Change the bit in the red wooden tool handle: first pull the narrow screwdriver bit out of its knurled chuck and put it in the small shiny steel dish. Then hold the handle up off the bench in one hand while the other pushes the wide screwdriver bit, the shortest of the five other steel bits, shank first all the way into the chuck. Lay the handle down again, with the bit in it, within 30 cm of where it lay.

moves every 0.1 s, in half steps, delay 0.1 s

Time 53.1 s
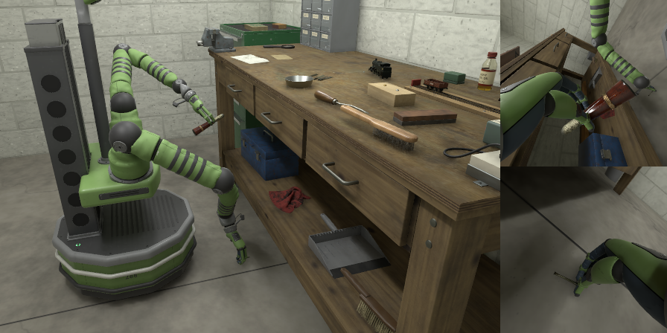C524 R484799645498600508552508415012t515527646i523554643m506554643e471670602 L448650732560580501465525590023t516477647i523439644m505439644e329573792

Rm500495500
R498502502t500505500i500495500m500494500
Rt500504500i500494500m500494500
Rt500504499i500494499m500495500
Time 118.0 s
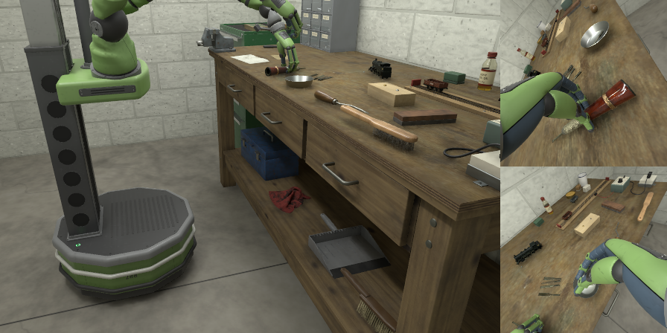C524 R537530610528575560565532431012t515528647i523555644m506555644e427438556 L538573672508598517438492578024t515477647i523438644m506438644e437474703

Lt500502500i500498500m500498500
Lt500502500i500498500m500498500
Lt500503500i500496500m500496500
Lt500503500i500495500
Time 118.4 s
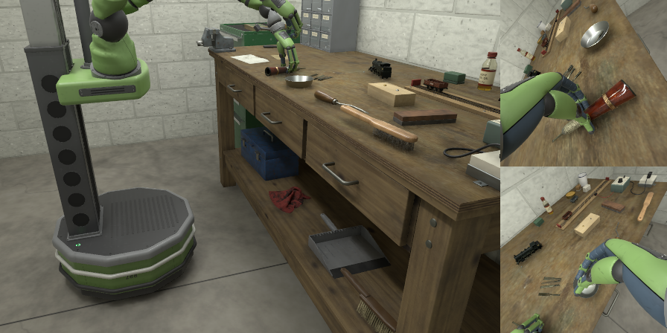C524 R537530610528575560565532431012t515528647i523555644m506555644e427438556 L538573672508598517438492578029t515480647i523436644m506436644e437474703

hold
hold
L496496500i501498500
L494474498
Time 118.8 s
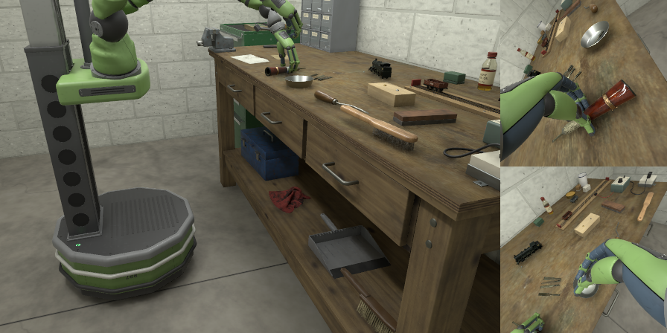C524 R537530610528575560565532431012t515528647i523555644m506555644e427438556 L538573672508598517438492578035t515483647i523432644m506433645e437474703

L490448493
L476414496507502492500i500501500
L454398502513502487500t500501500i499502500m500501499
L431396513520504475500
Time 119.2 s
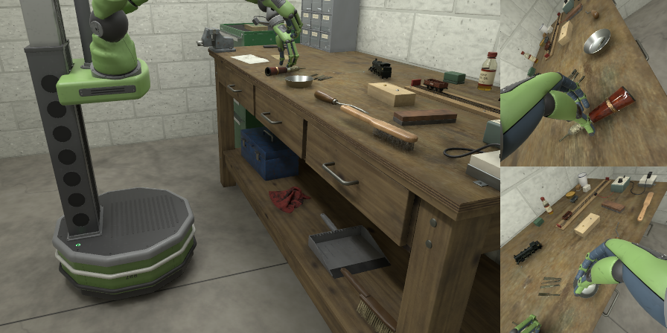C524 R537530610528575560565532431012t515528647i523555644m506555644e427438556 L536565672509598518438492578036t515483647i524431644m506433645e434469702

L418406524524504470500i500502500
L416422526527504468500t500501500
L422434526524502472500
L436448521520502475500
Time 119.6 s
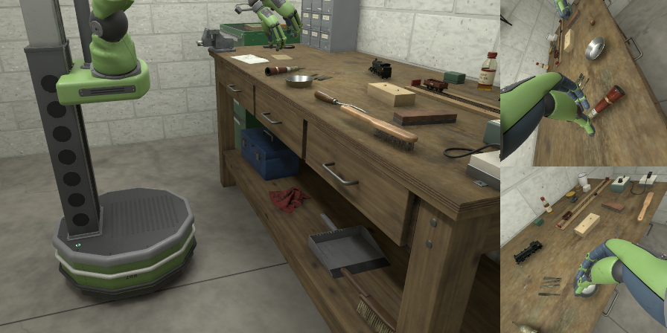C524 R537530610528575560565532431012t515528647i523555644m506555644e427438556 L524549676526592531438492578035t515484647i523434644m506434644e418449701

L450460518516502481500
L469474512
hold
hold
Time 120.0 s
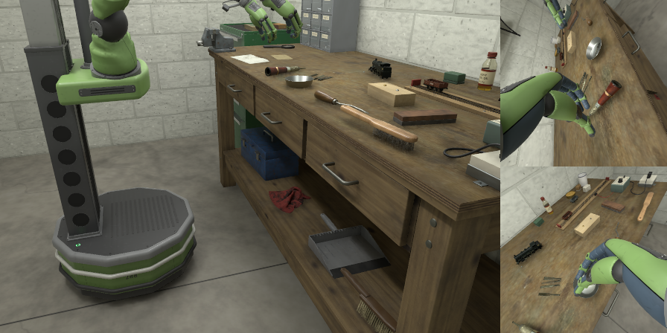C524 R537530610528575560565532431012t515528647i523555644m506555644e427438556 L517543679536585537438492578036t514485647i523434644m506434644e406439697

hold
hold
hold
hold
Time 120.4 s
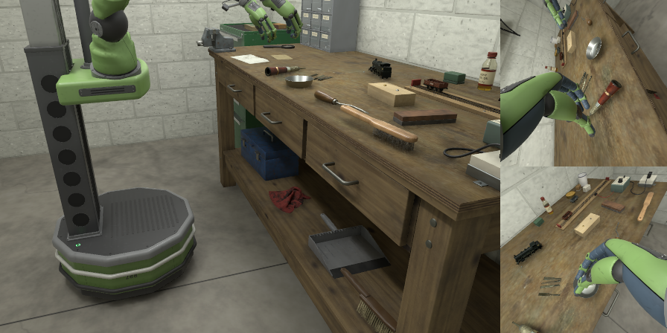C524 R537530610528575560565532431012t515528647i523555644m506555644e427438556 L517542679536585538438491578036t514485647i523434644m506434644e406439697

hold
hold
hold
hold
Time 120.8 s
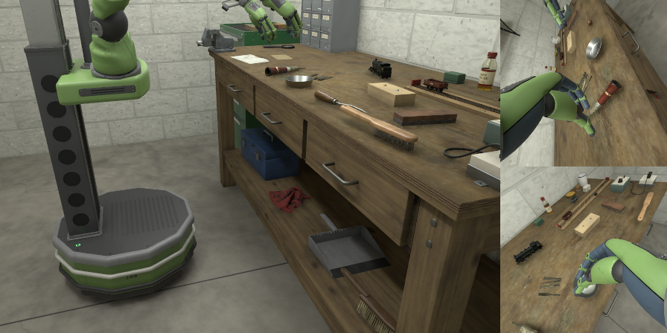C524 R537530610528575560565532431012t515528647i523555644m506555644e427438556 L517542679536585538438491578036t514485647i523434644m506434644e406439697

done
